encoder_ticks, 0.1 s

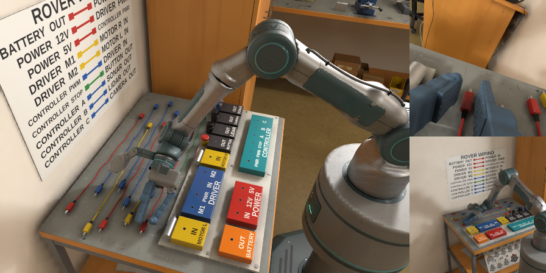R joints -6 58 91 84 63 29, 635 285 33, 6 90 -43, 100 -3 8, 20. Torso joints 53. Base. Camera 391 710 726, 16 -75 -65, -97 -25 5
1980,2703,3087,3004,2769,2383,20,53,0,0,2048

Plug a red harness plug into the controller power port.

1977,2713,3080,3006,2763,2382,20,53,0,0,2048
